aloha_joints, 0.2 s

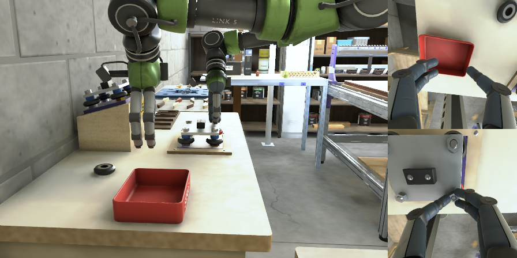R joints -8 25 56 38 -92 72, 577 -87 69, 1 -1 -100, 39 -92 1, 6, tips 0 -12 144, 12 12 145, -12 11 145. L joints 25 18 76 40 -96 90, 559 368 131, 0 0 -100, 37 -93 0, 54, tips 0 36 145, 12 -35 146, -12 -35 146. Torso joints 829. Base. Camera 247 897 291, 37 -90 -24, -93 -38 0
[0.440, 0.318, 1.332, 0.700, -1.668, 1.577, 0.42, 0.000, 0.036, 0.145, 0.012, -0.035, 0.146, -0.012, -0.035, 0.146, -0.133, 0.436, 0.973, 0.659, -1.605, 1.258, 0.05, 0.000, -0.012, 0.144, 0.012, 0.012, 0.145, -0.012, 0.011, 0.145, 0.829, 0.000, 0.000, 0.000]

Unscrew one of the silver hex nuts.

[0.440, 0.318, 1.332, 0.700, -1.668, 1.577, 0.43, 0.000, 0.036, 0.145, 0.012, -0.034, 0.147, -0.012, -0.034, 0.147, -0.168, 0.590, 0.718, 0.462, -1.832, 0.737, 0.00, 0.000, 0.001, 0.139, 0.012, 0.002, 0.142, -0.012, 0.002, 0.142, 0.829, 0.000, 0.000, 0.000]
